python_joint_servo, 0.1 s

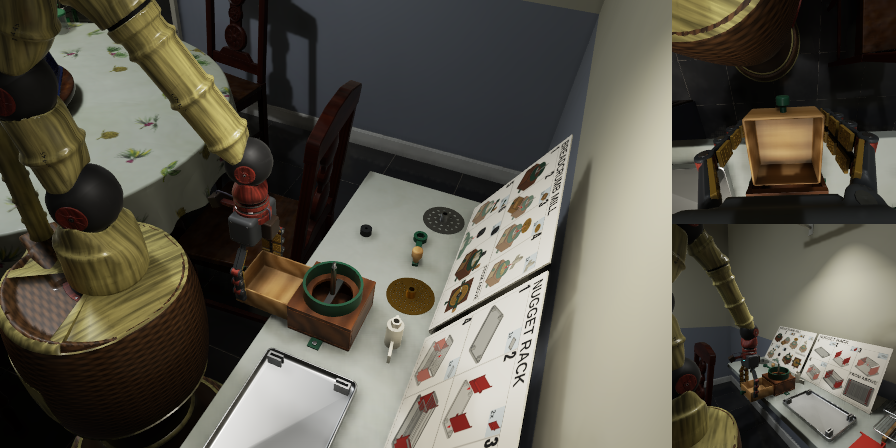R joints 47 -12 25 134 0 33 22, 240 -221 901, 0 0 -100, 93 36 0, 110. Torso joints 146. Base. Camera -180 -825 1682, 55 51 -66, 71 -70 5
arm.servo_j([0.814, -0.212, 0.444, 2.339, -0.001, 0.569, 0.385])
arm.gripper.move(0.110)
torso.move(0.146)
base.move(0.000, 0.000, 0.000)

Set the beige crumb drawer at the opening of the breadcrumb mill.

arm.servo_j([0.822, -0.200, 0.443, 2.323, -0.001, 0.570, 0.379])
arm.gripper.move(0.099)
